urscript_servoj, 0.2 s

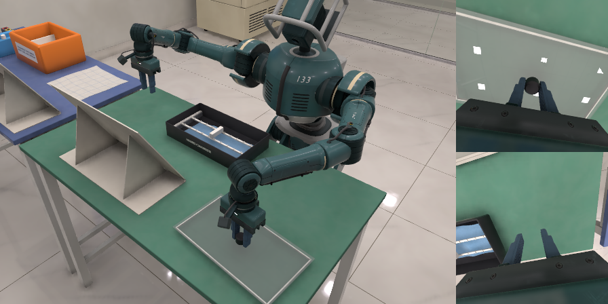R joints 104 85 -79 104 -82 114 20, 358 -456 981, 0 0 -100, 1 -100 0, 36. L joints 97 22 -96 48 -84 92 22, 625 214 884, 1 1 -100, -7 -100 -1, 28. Torso joints 274. Base. Camera 1141 601 1649, -61 -51 -60, -65 76 1
servoj([1.8235, 1.4809, -1.3847, 1.8164, -1.4347, 1.9867, 0.3542]) # right
rq_move(172) # right
servoj([1.6852, 0.3760, -1.6687, 0.8303, -1.4677, 1.5981, 0.3823]) # left
rq_move(191) # left
set_torso([0.274])
set_base([0.000, 0.000, 0.0000])

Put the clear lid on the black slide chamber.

servoj([1.8234, 1.4822, -1.3849, 1.8170, -1.4347, 1.9859, 0.3535]) # right
servoj([1.7556, 0.3589, -1.6511, 0.7945, -1.4505, 1.6757, 0.3670]) # left
rq_move(255) # left
set_base([0.000, 0.000, 0.0001])
